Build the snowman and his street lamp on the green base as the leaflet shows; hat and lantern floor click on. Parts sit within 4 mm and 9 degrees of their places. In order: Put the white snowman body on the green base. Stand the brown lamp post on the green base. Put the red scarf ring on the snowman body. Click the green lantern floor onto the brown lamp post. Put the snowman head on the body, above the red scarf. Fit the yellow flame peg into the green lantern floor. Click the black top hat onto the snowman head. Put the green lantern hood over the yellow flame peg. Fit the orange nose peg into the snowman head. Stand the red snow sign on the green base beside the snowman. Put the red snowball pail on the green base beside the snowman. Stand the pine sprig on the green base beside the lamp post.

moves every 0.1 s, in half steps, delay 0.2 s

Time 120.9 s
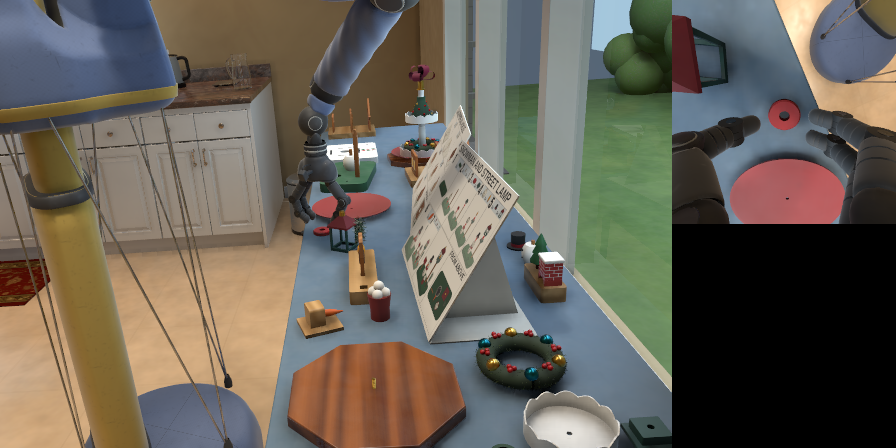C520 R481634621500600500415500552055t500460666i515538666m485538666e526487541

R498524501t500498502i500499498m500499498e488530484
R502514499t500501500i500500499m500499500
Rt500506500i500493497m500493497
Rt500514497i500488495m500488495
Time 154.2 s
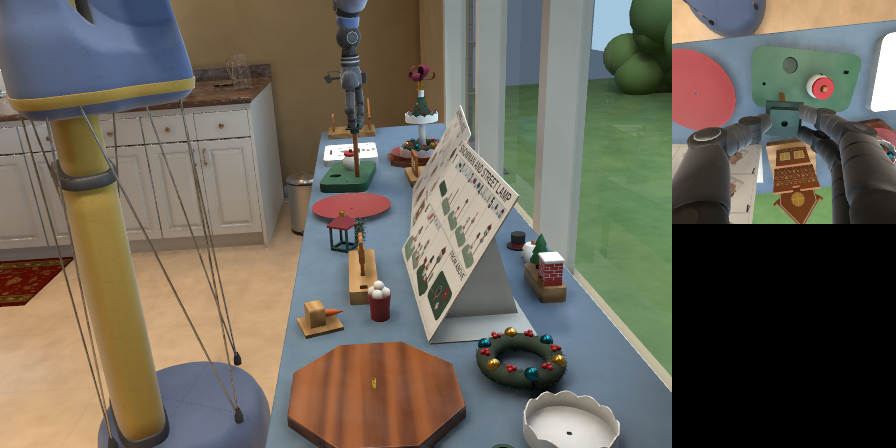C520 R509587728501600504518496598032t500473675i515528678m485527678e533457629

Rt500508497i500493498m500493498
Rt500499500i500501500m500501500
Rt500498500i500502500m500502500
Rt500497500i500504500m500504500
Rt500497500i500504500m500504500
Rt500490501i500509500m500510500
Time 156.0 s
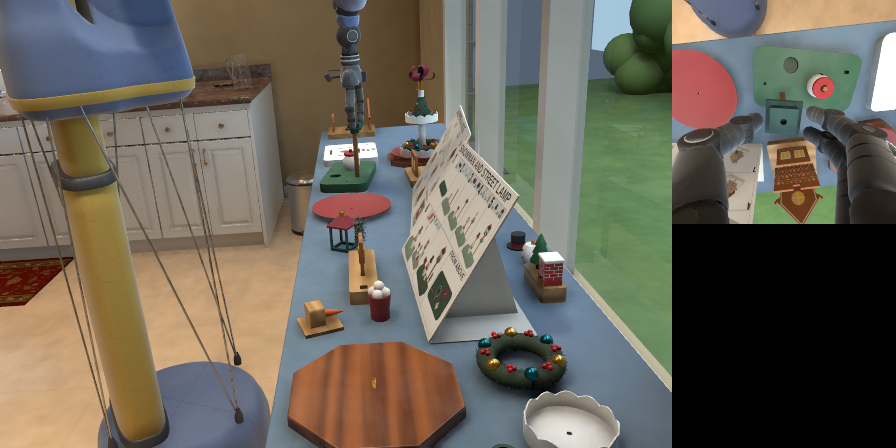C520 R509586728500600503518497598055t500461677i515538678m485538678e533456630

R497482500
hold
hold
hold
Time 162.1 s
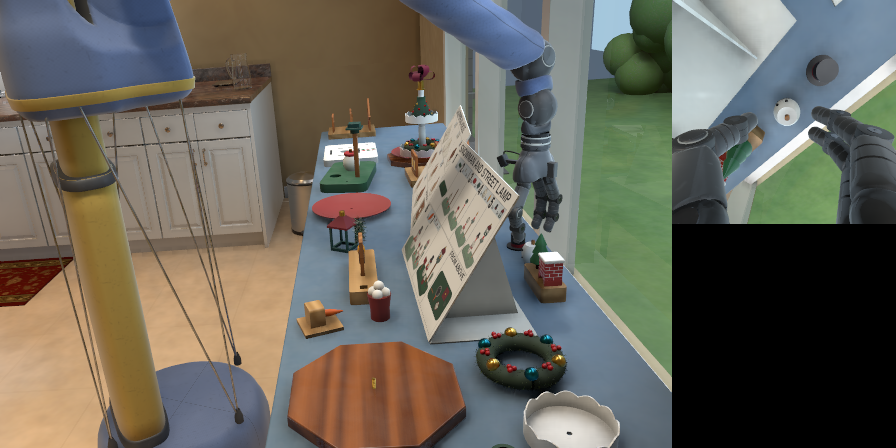C520 R599620551500600500576500565070t500453677i515545678m485545678e510471528

R506560500t500505500i500495500m500495500
R500548500t500505500i500495500m500495500
R496524498500502497500t500505500i500495500m500495500
Rt500505500i500495500m500495500
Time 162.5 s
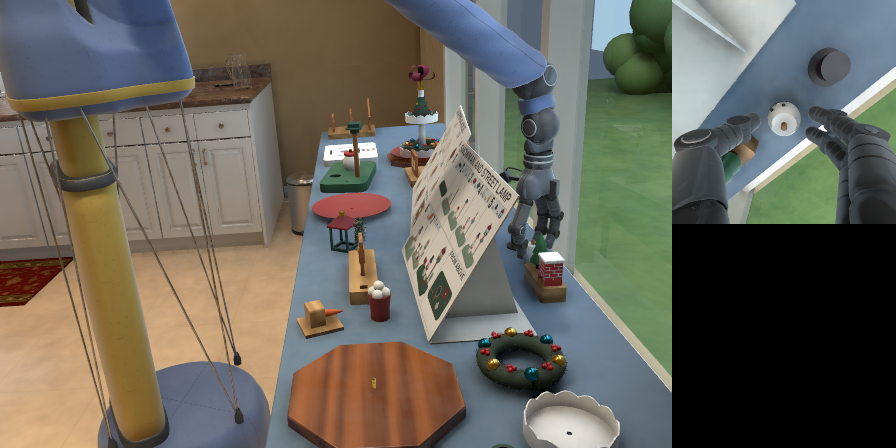C520 R601631551499600500576501565061t500458677i515541678m485541678e513478534

R496494501t500505500i500494500m500495500
Rt500505500i500494500m500495500
Rt500505500i500494500m500495500
Rt500505500i500494500m500495500
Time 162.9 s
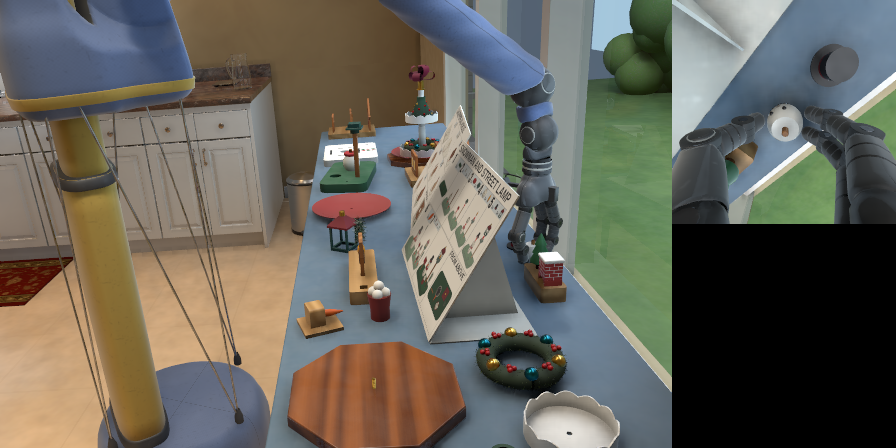C520 R601634551500600500577500564049t500464677i515535678m485535678e513480534

Rt500505500i500494500m500495500
Rt500500499i500499500m500499500
Rt500506499i500496499m500496499
Rt500511496i500492497m500492497
Rt500516495i500488496m500489496
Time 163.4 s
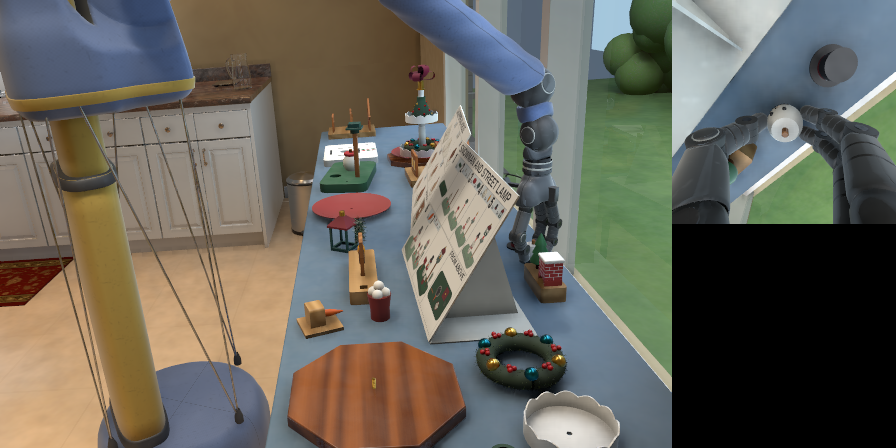C520 R601634552500600500577500564041t500468677i515530679m485531679e513480534

Rm500489497
R497490500t500515496i500488497m500489497
R497468500
R496442501e500474494
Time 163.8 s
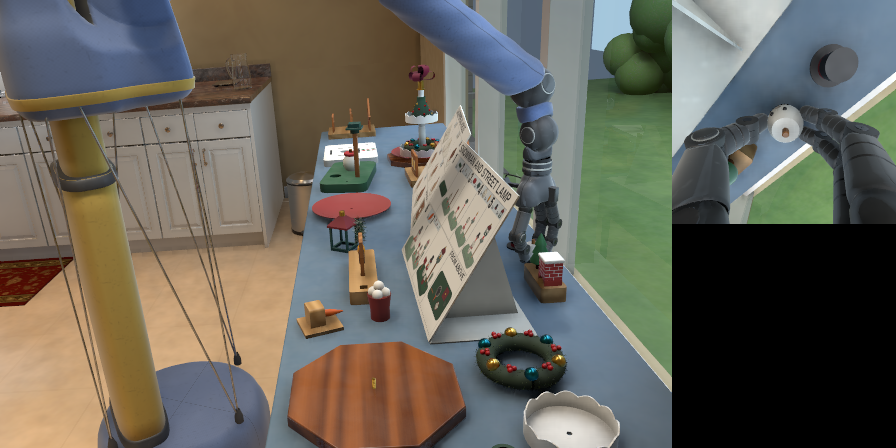C520 R601634551500600500577500564038t500469676i515529678m485530678e513480534

R495414504500498500500
R497396505
R497390508
R495388512
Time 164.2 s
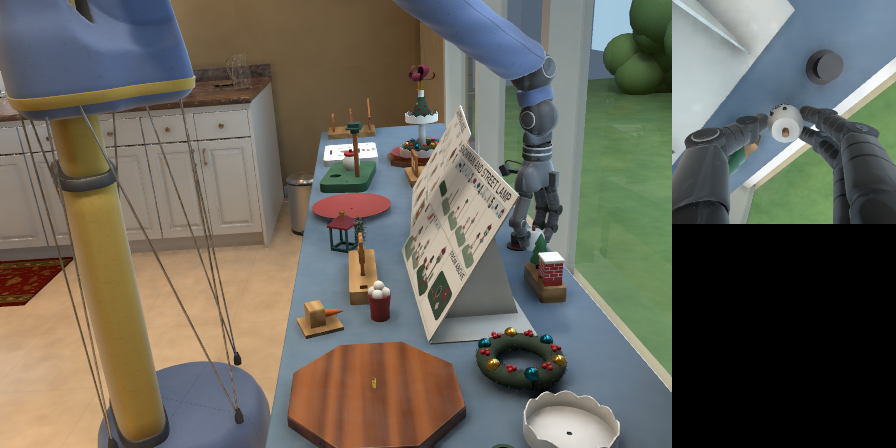C520 R601623552501600500576499565038t500469676i515529678m485530678e511473530

R494390518500498503500e493460492
R494390524e499458496
R493394532498498501500
R490396540
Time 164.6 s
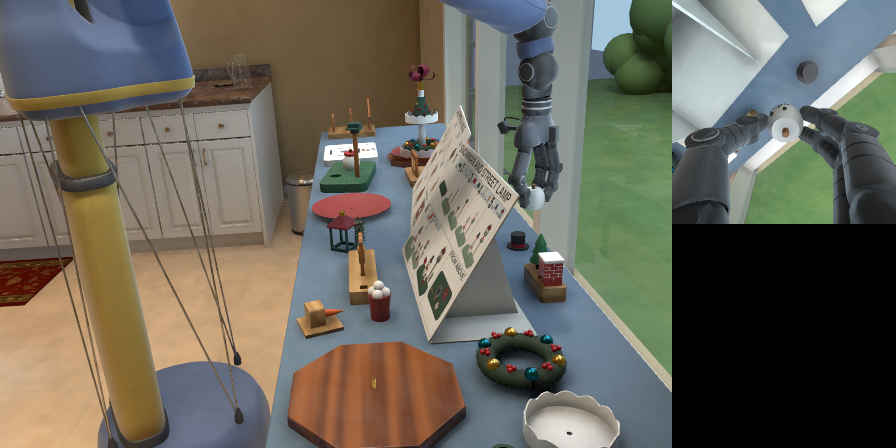C520 R600599554501600501575499566038t500469676i515529678m485530678e506463522

R488400550500498503500
R484408558500498503500
R482420574e512474516
R478434585500498500500e517476523
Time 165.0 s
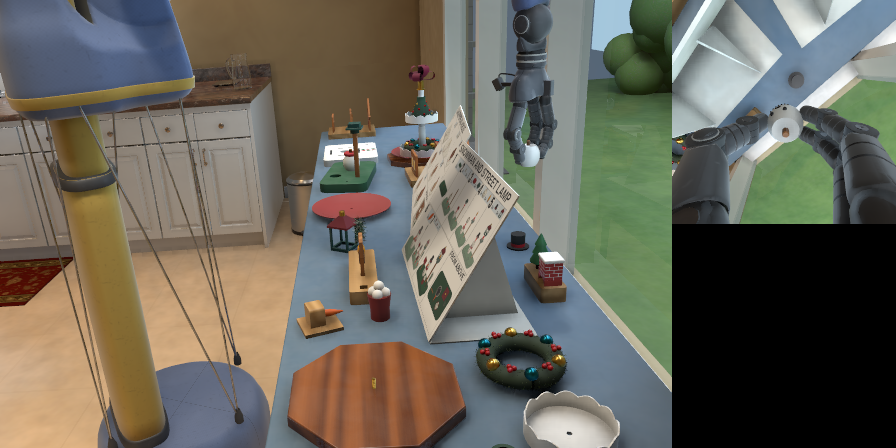C520 R599577562501600500575499567038t500469676i515529678m485530678e503456519

R473446594e522476531
R468462598500498503500
R467474600500496503500
R464482602
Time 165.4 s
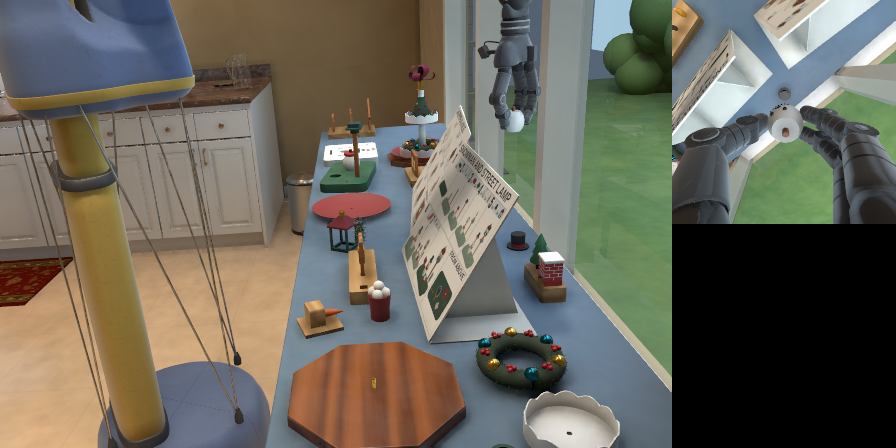C520 R595564577501600500574499568038t500469676i515529678m485530678e505449522

R458492599501498502500
R457494600e527494540
R453498599500498500500e527486543
R450498598502496499500e525478544
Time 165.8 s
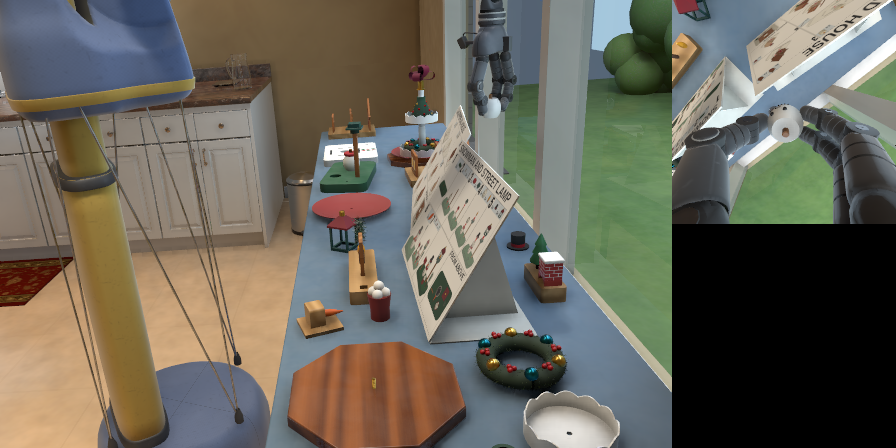C520 R587559602500600500572500569038t500469676i515529678m485530678e510448529

R446498597e525478547
R445496595501498502500e525486547
R443500591501498502500e525498547
R442498589501496502500e523500546
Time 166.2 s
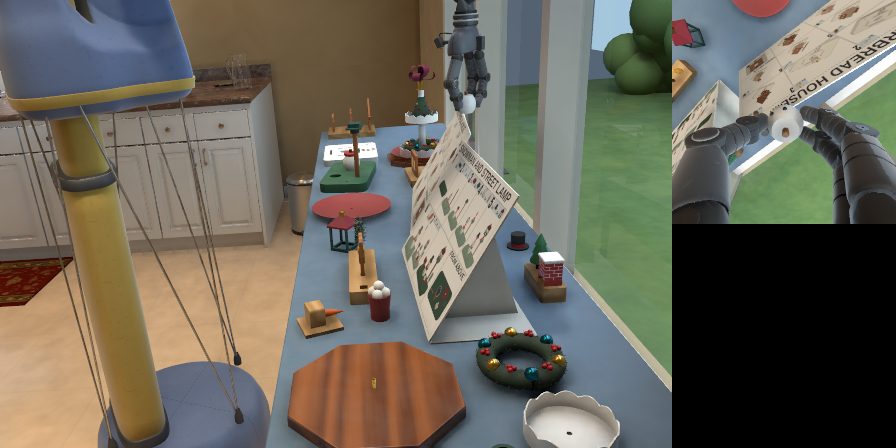C520 R577560624501600500571499570038t500469676i515529678m485530678e515443539

R439498592e525500550
R439498589e524500553
R438498590503498500500e524500559
R436500592503496500500e523500557
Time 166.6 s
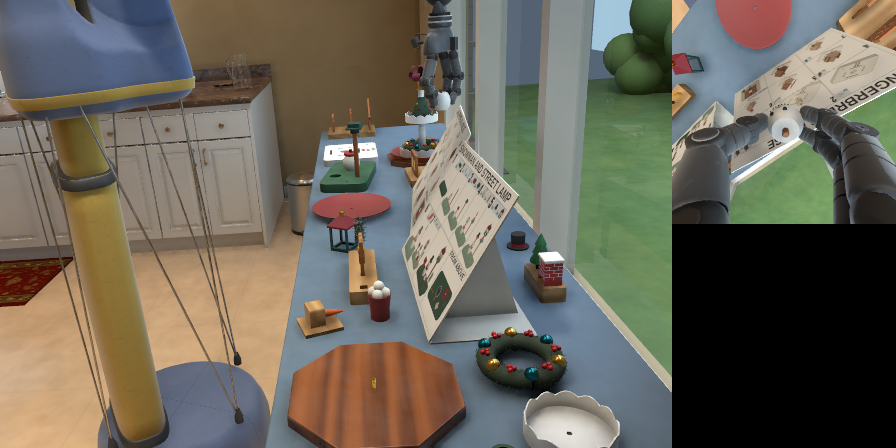C520 R566560642500600500570499572038t500469676i515529678m485530678e521441550

R437500589e522504560
R437500589500498500500e523504567
R438500587500496500500e523504575
R438502590e521506577
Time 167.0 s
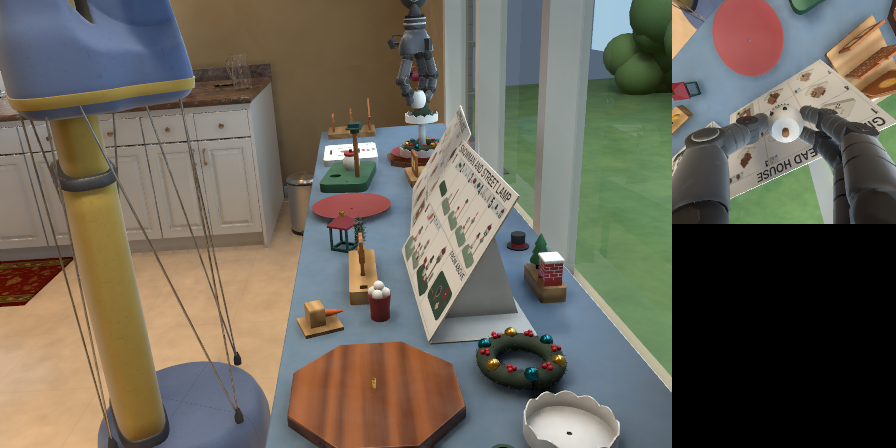C520 R551561664500600501568499573038t500469676i515529678m485530678e526440564

R439504589501498502500e518506577
R439504592e517506581
R442504592502498499500e514506583
R443506591502496499500e510508589
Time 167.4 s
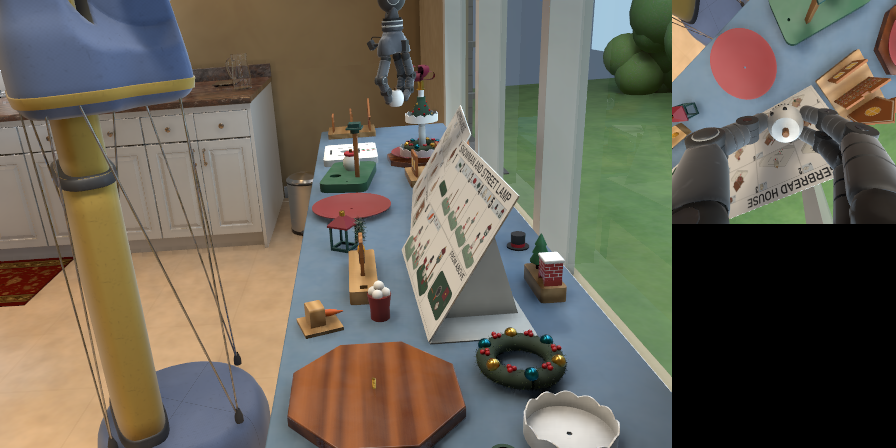C520 R538562684500600501567499574038t500469676i515529678m485530678e531440582

R445506592e509514590
R447508595501498502500e506516595
R450514596e503516592
R453518593502498499500e499520593
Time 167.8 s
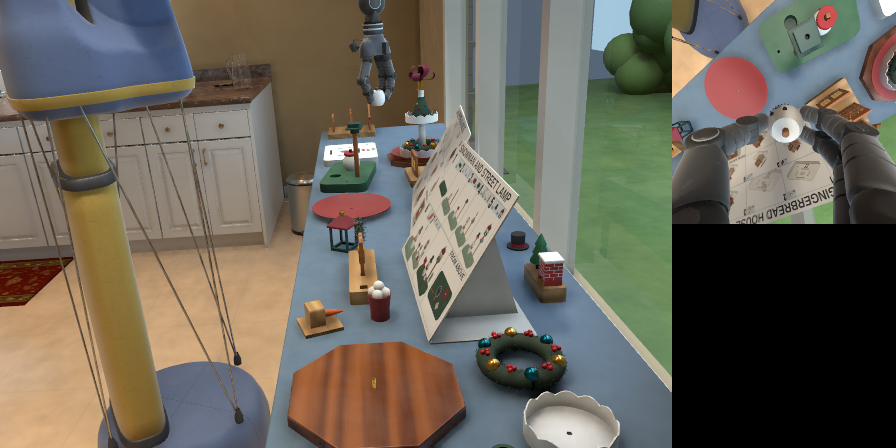C520 R526564705501600501565499576038t500469676i515529678m485530678e534441602

R453520596e496524593
R457526595502498499500e491528594
R459536591e489534591
R462546588501498502500e486540588
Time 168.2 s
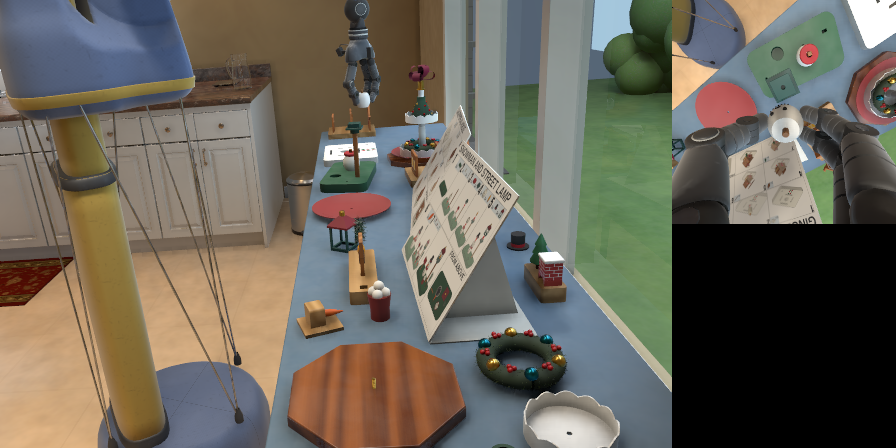C520 R516568726500600501564499576038t500469676i515529678m485530678e533445625

R467562578e484550582
R474574565502498499500e485558568
R479586547
R485590531502498499500
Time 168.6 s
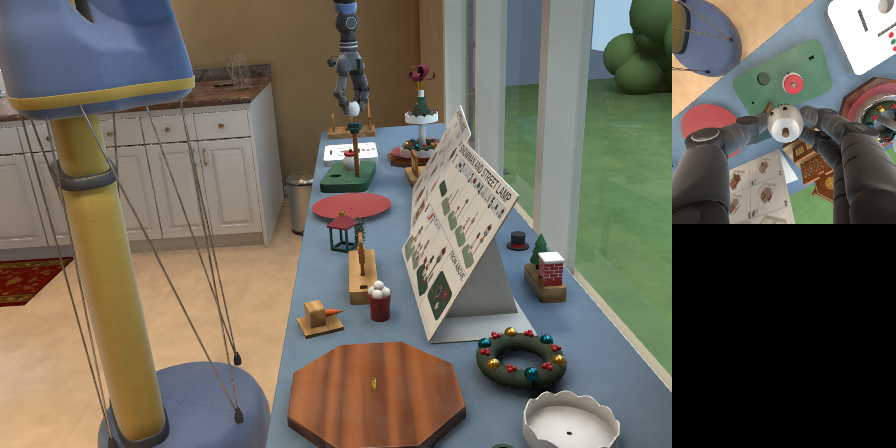C520 R508579745499600501563500577038t500469676i515529678m485530678e530453646

R492576515
R497556503e497554503
R499528498
hold
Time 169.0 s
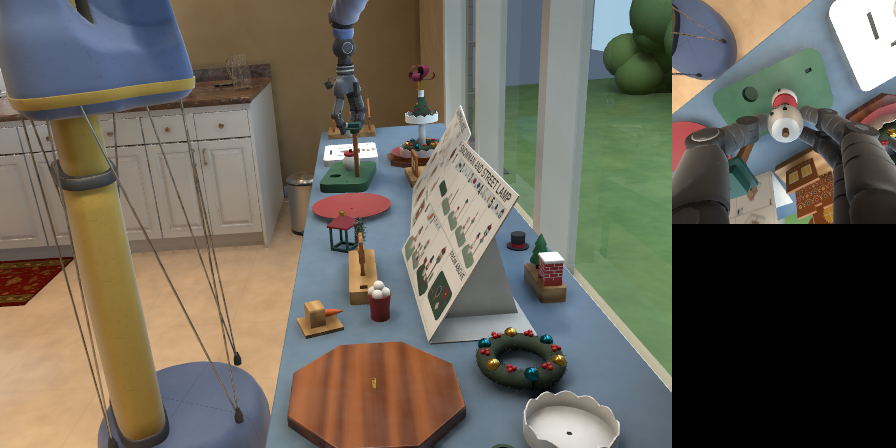C520 R505598753499600501562500578038t500469676i515529678m485530678e527466656

hold
R496498501502500499500
hold
R497504500
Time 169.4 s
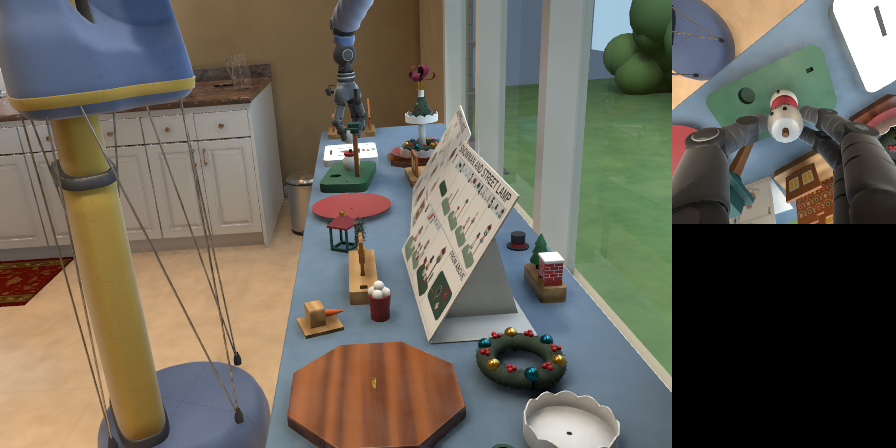C520 R505602752500600502562499578038t500469676i515529678m485530678e527470655

R497514500
R497520500500502503500
R497516500
R498510501
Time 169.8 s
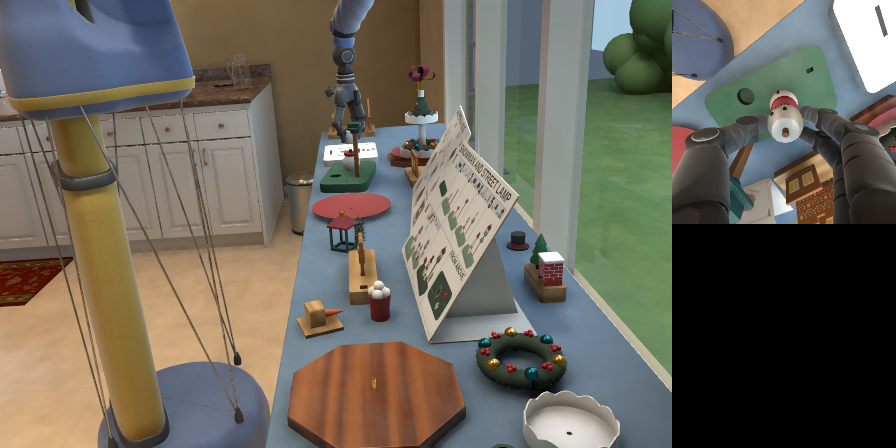C520 R505603752500600502562498578038t500469676i515529678m485530678e527472655

R497508500
R497506500
R497506500
R496508501
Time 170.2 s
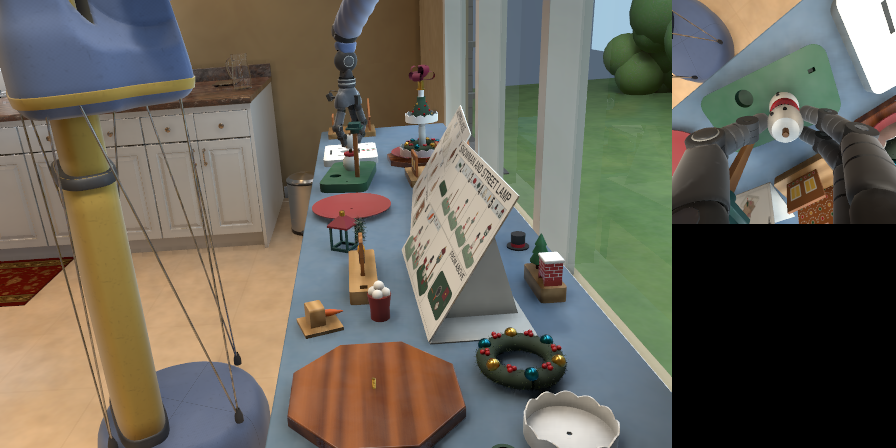C520 R505607752499600502563499578038t500469676i515529678m485530678e527474655

R496508501
R498508501
R498508501
R497506500
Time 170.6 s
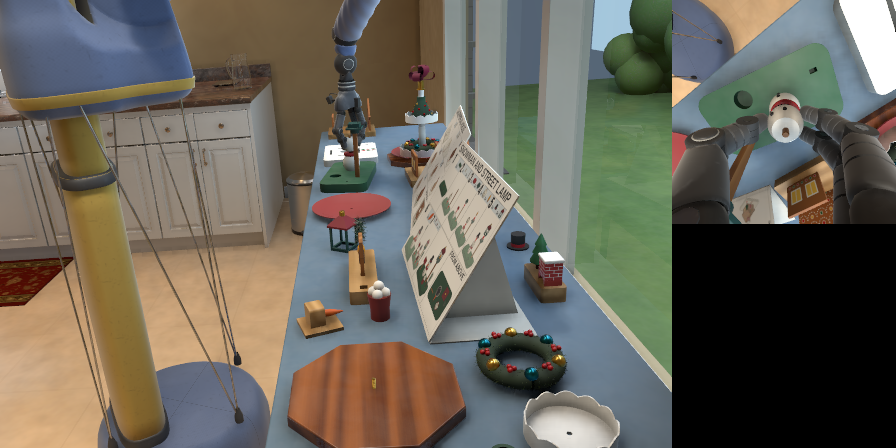C520 R505609752499600502563499578038t500469676i515529678m485530678e526476655

R497502500
hold
hold
Rt500507498i500494498m500495499
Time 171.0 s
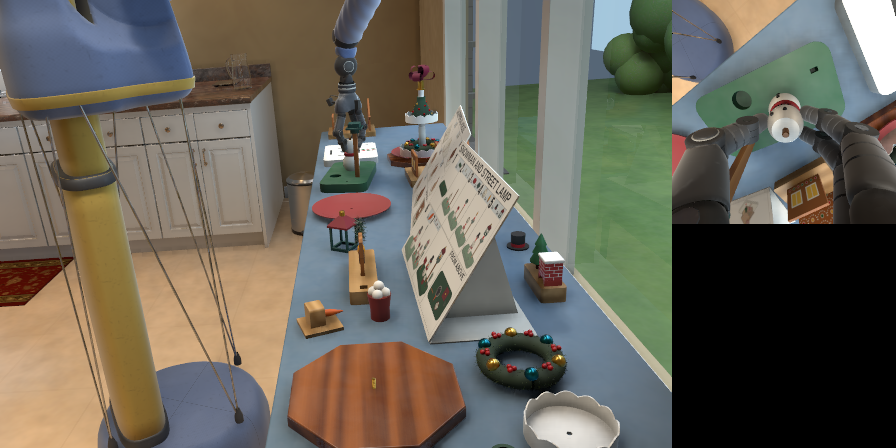C520 R505611752499600502563499578038t500469676i515529678m485530678e526477655

Rt500499500i500499500m500499500
Rt500498500i500502500m500502500
Rt500498500i500503500m500503500
Rt500497500i500504500m500504500
Rt500492500i500509500m500508500
Rt500493500i500507500m500506500
hold
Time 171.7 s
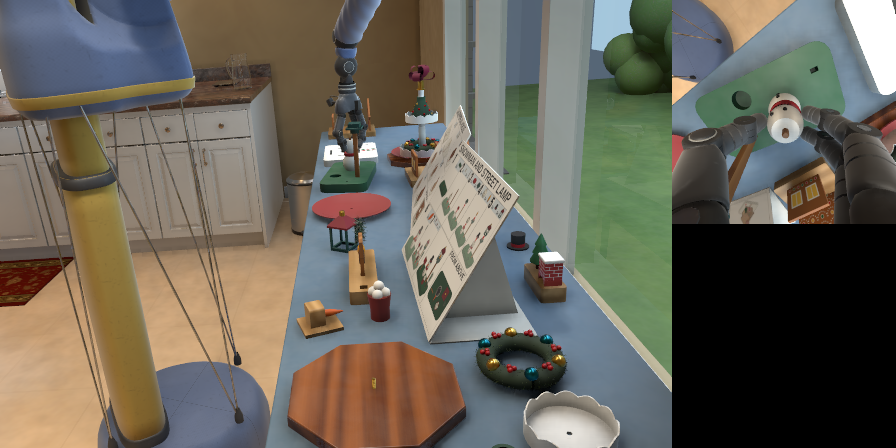C520 R505611752499600502563499578046t500465676i515533678m485534678e526477655

Rm500502500
hold
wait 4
R496482501
R496454501e503472500
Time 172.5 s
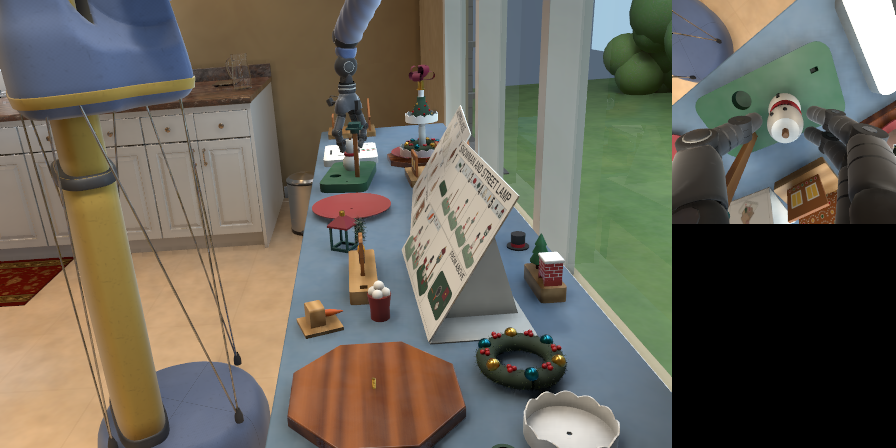C520 R505611752499600502563499578057t500459676i515539678m485539678e526477655

R498438501e504458499
R497440500
R497460500
R498482501
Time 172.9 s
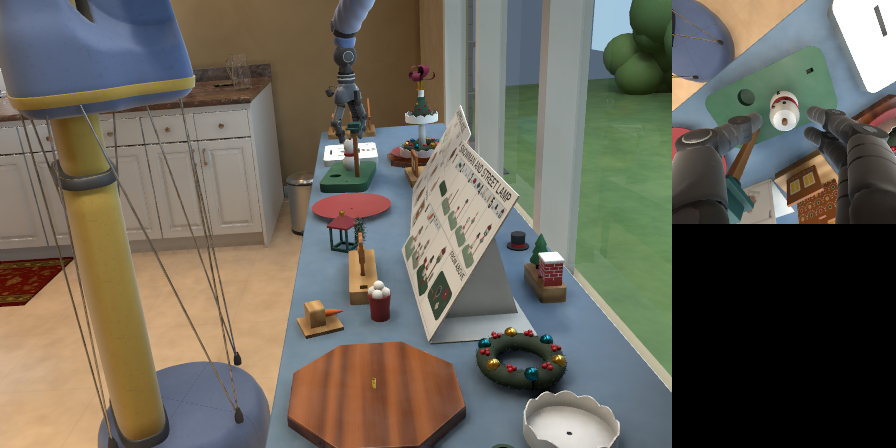C520 R505601752499600502563499578057t500459676i515539678m485539678e527471655

hold
hold
hold
hold
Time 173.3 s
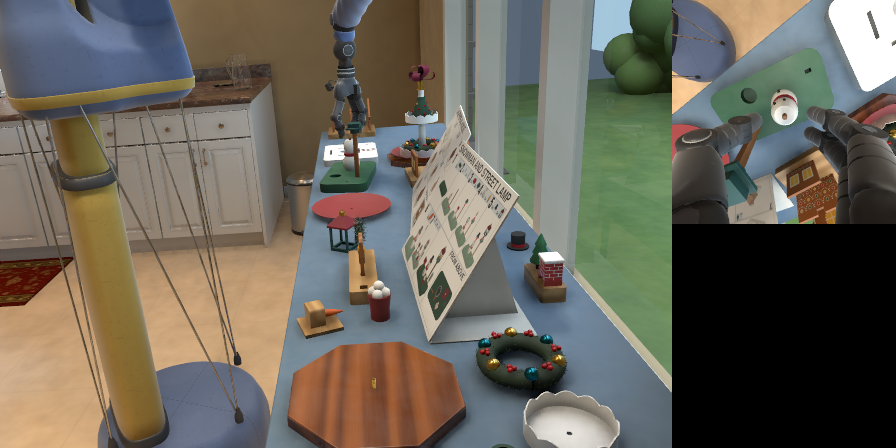C520 R505598753499600502563499578057t500459676i515539678m485539678e527468654

R496496498
R496498498
hold
R497498500
hold
